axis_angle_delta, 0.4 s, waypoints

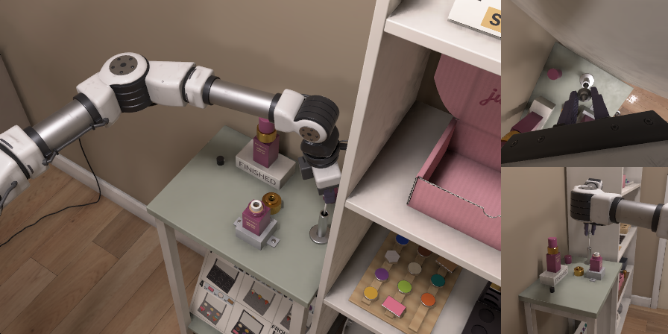R 808 -320 165, 17 -10 -98, -56 -83 -1, 24. Camera 217 -721 1095, 43 46 -77, 73 -68 0

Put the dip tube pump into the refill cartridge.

position: -3.9 3.9 5.1; rotation: 0.37 0.93 -0.08 0.1; gripper: 1.9
